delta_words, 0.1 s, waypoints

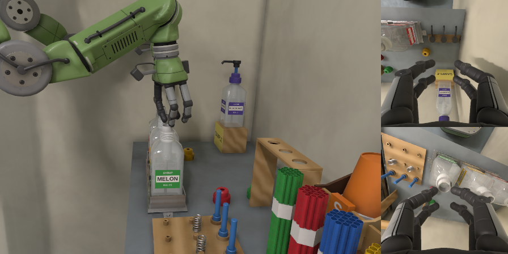R -32 175 710, 15 99 9, -49 -1 87, 24, tips 18 -20 147, 18 20 146, -18 19 146, -18 -19 146. L -88 132 1110, 21 98 3, -16 0 99, 36, tips 18 26 147, 18 -26 146, -18 -26 146, -18 26 146. Base. Camera 1156, 1 27 96, 100 -5 0

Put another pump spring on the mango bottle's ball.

R up 7 open 1t500499500i500500500m500500500r500500500 L near 1 tipaway 0 open 1t500500500i500499500m500500500r500500500 B500501500
